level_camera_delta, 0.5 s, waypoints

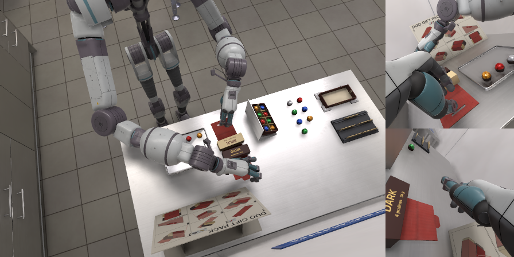R 143 1169 276, 24 95 -20, 96 -26 -8, 0, tips 83 119 97, 33 102 131, 7 107 138. L 75 1163 555, -20 92 -33, -5 33 94, 20, tips 21 -38 153, 30 -78 154, 6 -78 154. Camera 1218, -5 91 40, 100 6 0

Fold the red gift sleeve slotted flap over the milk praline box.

R503523505t500499501i500499500m500498499 L500511500500500500499t500500500i500499501m500500500
